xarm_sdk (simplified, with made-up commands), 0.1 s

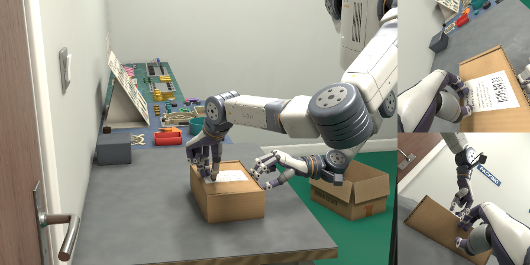R 373 18 52, 84 8 -54, 54 5 84, 19, tips 15 29 125, 24 62 125, 6 63 125, -10 40 66, -21 39 60. L 509 43 93, -1 4 -100, -42 91 4, 23, tips 15 -29 125, 24 -69 126, 7 -65 125, -10 -40 66, -22 -39 60. Base. Camera 644 1303 582, -8 -95 -28, -100 9 -2
right.set_servo_cartesian([373.1, 17.5, 52.3, 122.7, 0.1, 95.6])
right.set_gripper_position(166)
right.move_thumb(15.3, 28.8, 124.6)
right.move_index(23.5, 62.0, 124.9)
right.move_middle(5.7, 62.9, 124.5)
right.move_ring(-9.6, 40.0, 65.7)
right.move_little(-21.2, 38.7, 59.5)
left.set_servo_cartesian([509.0, 42.6, 92.7, 177.8, 0.1, -155.2])
left.set_gripper_position(204)
left.move_thumb(14.9, -28.9, 124.6)
left.move_index(23.9, -68.9, 126.3)
left.move_middle(6.6, -64.9, 124.8)
left.move_ring(-9.8, -40.2, 66.0)
left.move_little(-21.6, -39.1, 59.5)
base.move(0.0, 0.0, 0.0)

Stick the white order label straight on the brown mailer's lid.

right.set_servo_cartesian([374.6, 17.6, 51.9, 123.2, 0.0, 95.6])
right.set_gripper_position(187)
right.move_thumb(15.2, 28.1, 124.1)
right.move_index(23.5, 65.1, 125.9)
right.move_middle(6.7, 65.0, 125.6)
right.move_ring(-9.6, 39.9, 65.7)
right.move_little(-20.7, 38.7, 59.0)
left.set_servo_cartesian([482.0, 42.2, 85.7, 176.8, 0.0, -155.4])
left.set_gripper_position(208)
left.move_thumb(15.0, -28.7, 124.7)
left.move_index(23.9, -69.0, 126.7)
left.move_middle(6.6, -65.0, 124.8)
left.move_ring(-9.9, -40.1, 66.6)
left.move_little(-20.6, -39.1, 60.1)
base.move(0.0, -0.1, 0.0)
